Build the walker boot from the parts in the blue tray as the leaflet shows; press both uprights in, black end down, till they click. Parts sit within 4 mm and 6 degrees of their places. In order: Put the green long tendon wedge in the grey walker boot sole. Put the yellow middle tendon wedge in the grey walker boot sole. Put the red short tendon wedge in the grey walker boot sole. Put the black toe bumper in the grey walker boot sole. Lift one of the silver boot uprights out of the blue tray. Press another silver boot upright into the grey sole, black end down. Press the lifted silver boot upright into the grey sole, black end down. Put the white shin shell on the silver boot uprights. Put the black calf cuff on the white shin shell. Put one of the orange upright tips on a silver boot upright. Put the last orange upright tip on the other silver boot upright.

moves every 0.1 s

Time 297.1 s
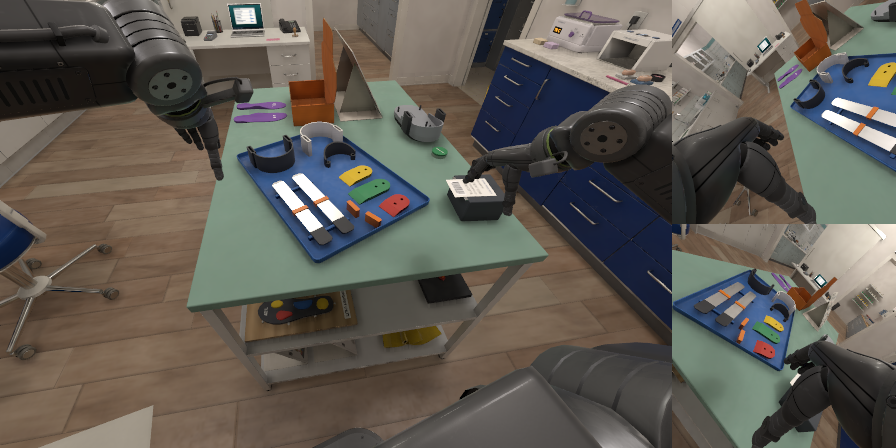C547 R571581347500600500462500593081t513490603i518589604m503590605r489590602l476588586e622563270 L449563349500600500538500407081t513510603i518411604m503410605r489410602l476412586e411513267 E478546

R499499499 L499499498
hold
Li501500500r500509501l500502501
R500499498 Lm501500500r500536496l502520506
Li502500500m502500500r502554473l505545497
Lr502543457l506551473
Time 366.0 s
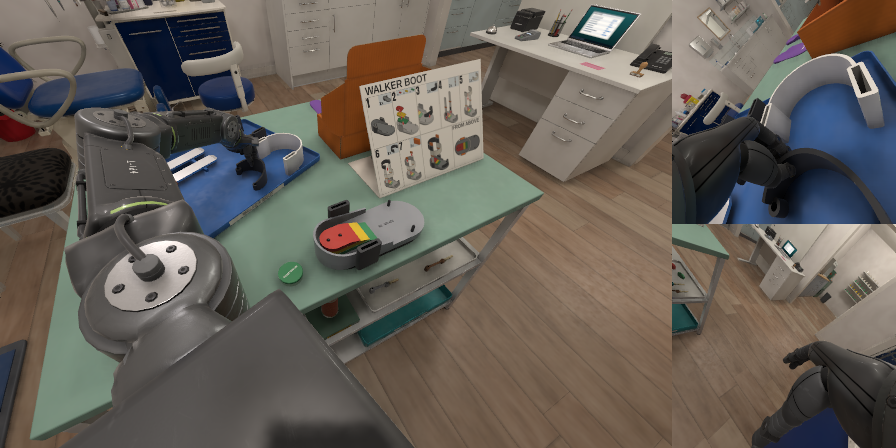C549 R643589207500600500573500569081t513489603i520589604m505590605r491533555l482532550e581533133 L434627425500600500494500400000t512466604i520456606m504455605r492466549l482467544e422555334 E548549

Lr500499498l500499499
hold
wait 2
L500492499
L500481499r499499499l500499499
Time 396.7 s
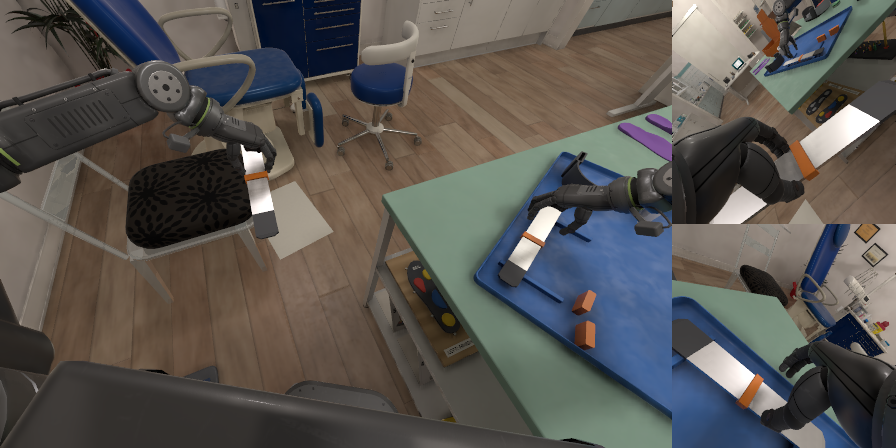C554 R616617337500600500427500568052t513507605i520572605m505572605r492533556l482533550e625569250 L459595354501600501404501471035t512487604i519440605m506440606r492464547l482465543e389551291 E508554

R499498499
hold
hold
R499507499
R499515499501501500500
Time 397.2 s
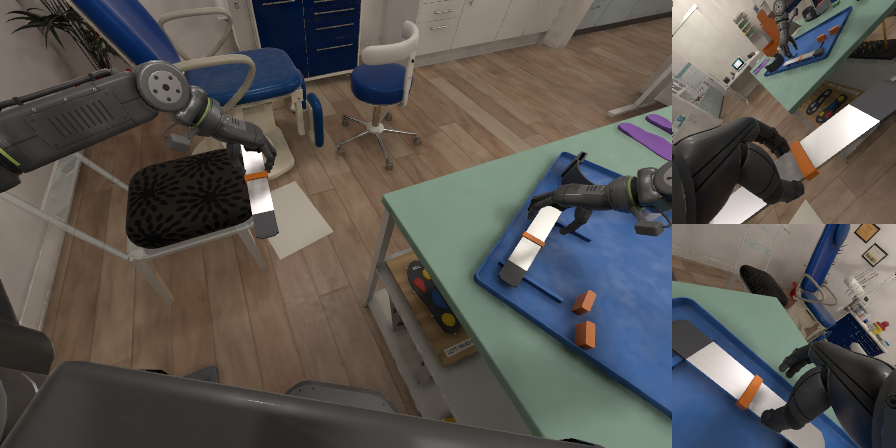C554 R616617337500600500427500568052t513507605i520572605m505572605r492533556l482533550e625569250 L459595354501600501404501471035t512487604i519440605m506440606r492464547l482465543e389551291 E508554

R499522499
R500524499
R500523499
R499520499
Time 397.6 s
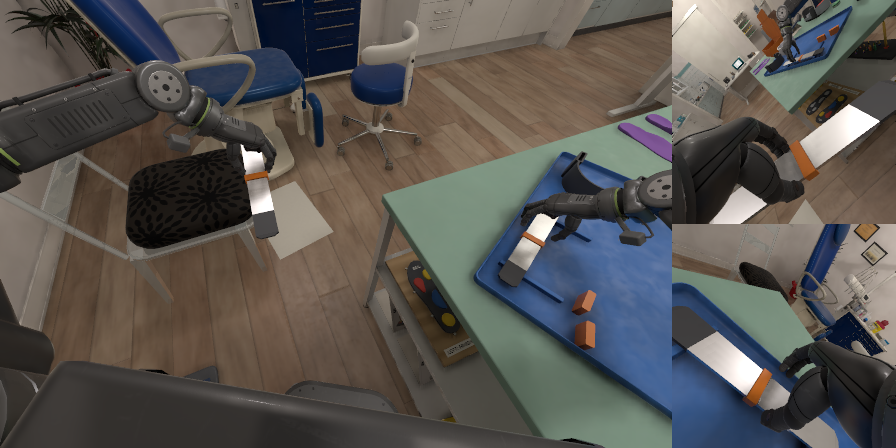C554 R616625337500600501428499569052t513507605i520572605m505572605r492533556l482533550e624572250 L459595354501600501404501471035t512487604i519440605m506440606r492464547l482465543e389551291 E508554

R499514499
R500507499500500499500
hold
Lt503478495
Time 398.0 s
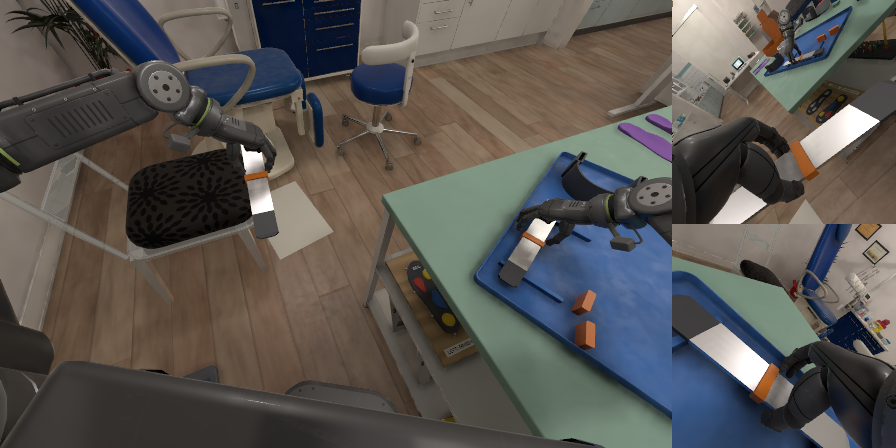C554 R616628337500600500428500569052t513507605i520572605m505572605r492533556l482533550e624573250 L459595354501600501404501471035t512487604i519440605m506440606r492464547l482465543e389551291 E508554

hold
R499499499
Rt500503500i500497500m500497500
Rt500508500i500492500m500492500 Lt501477495
